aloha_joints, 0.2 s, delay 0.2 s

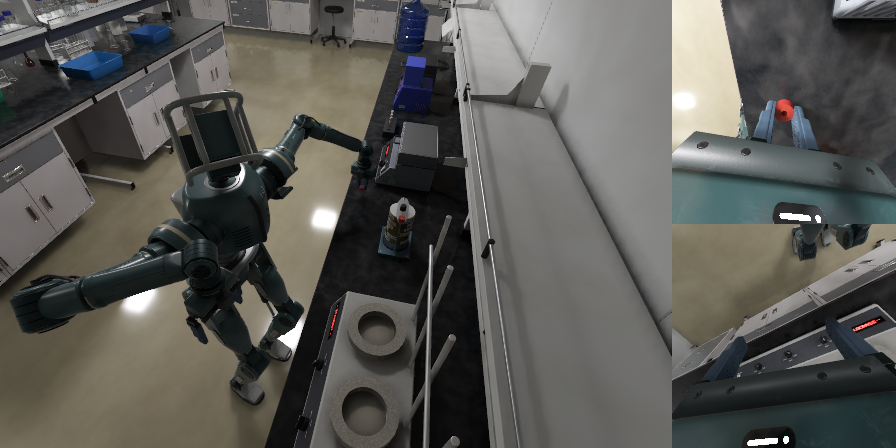R joints 6 114 27 126 -50 100 -136, 273 -314 343, 0 0 -100, 0 100 0, 110. L joints 76 108 -99 82 98 -68 -116, 212 679 51, 1 1 -100, 100 4 1, 24. Torso joints 426. Base. Camera 690 -592 1070, -31 66 -69, 89 46 4
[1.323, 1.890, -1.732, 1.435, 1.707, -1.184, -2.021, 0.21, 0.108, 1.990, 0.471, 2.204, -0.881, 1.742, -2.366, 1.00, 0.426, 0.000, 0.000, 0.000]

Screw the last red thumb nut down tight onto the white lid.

[1.330, 1.835, -1.485, 1.548, 1.635, -1.424, -1.634, 0.00, 0.109, 1.989, 0.471, 2.204, -0.881, 1.743, -2.366, 1.00, 0.426, 0.000, 0.000, 0.000]
